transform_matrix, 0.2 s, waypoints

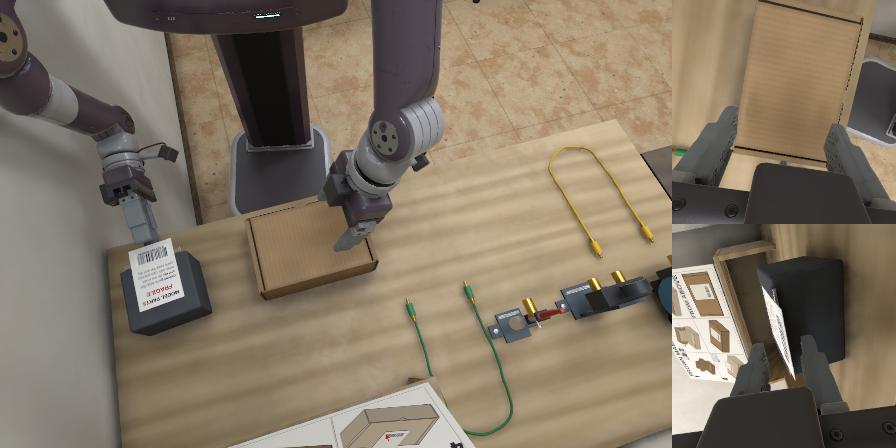R 491 -173 83, 93 29 -23, -22 -7 -97, 31. L 516 165 176, 7 -33 -94, -97 -22 0, 79. Base. Camera 741 141 729, -37 4 -93, 7 100 2
right matrix: 0.303 -0.223 0.927 0.491 -0.953 -0.073 0.294 -0.173 0.002 -0.972 -0.235 0.083; gripper: 0.031
left matrix: 0.209 -0.975 0.075 0.516 -0.916 -0.223 -0.333 0.165 0.341 0.001 -0.940 0.176; gripper: 0.079
base: 0.000 0.000 0.000

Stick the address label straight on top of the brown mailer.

right matrix: 0.302 -0.225 0.926 0.504 -0.953 -0.078 0.292 -0.169 0.006 -0.971 -0.238 0.083
left matrix: 0.209 -0.975 0.076 0.515 -0.916 -0.222 -0.334 0.166 0.342 0.000 -0.940 0.176
